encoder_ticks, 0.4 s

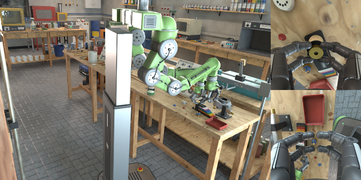R joints -2 -27 78 67 125 142 -67, 478 -183 985, 13 1 -99, -96 -24 -13, 3, tips 18 -10 130, 18 9 130, -18 10 131, -18 -10 130. L joints -21 9 47 39 40 -118 -135, 543 20 867, 0 0 -100, 96 -27 0, 16, tips 19 16 130, 18 -16 130, -18 -12 129, -18 13 129. Torso joints 770. Base. Camera -502 -1263 1574, 35 86 -37, 93 -36 5
2022,1738,2933,2808,3466,3662,1287,3,18,-10,130,18,9,130,-18,10,131,-18,-10,130,1809,2156,2580,2495,2499,711,512,16,19,16,130,18,-16,130,-18,-12,129,-18,13,129,770,0,0,2048

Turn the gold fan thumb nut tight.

2022,1738,2933,2808,3466,3662,1287,3,18,-10,130,18,9,130,-18,9,131,-18,-10,130,1810,2156,2580,2495,2499,711,512,23,19,20,131,18,-19,131,-18,-19,130,-18,19,130,770,0,0,2048
